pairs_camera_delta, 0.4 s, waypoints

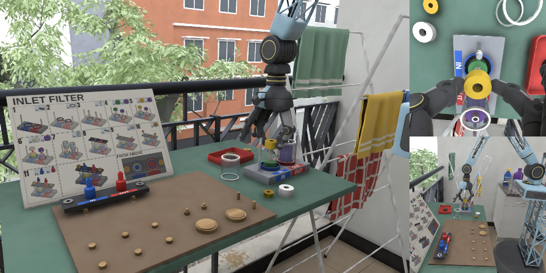R 213 13 961, -1 96 27, -61 -22 76, 35, tips 0 -31 176, 30 100 175, 0 28 177, -30 102 174. Base. Camera 386, 2 -96 -27

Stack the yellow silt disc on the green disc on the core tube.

position x=-1 y=+30 z=+8 grip=-15 thumb thumb_x=+0 thumb_y=+11 thumb_z=-3 index index_x=+0 index_y=+0 index_z=+0 middle middle_x=+0 middle_y=-17 middle_z=-5 ring ring_x=+0 ring_y=+6 ring_z=-5 | base forward=+0 left=+0 turn_left=+0.0
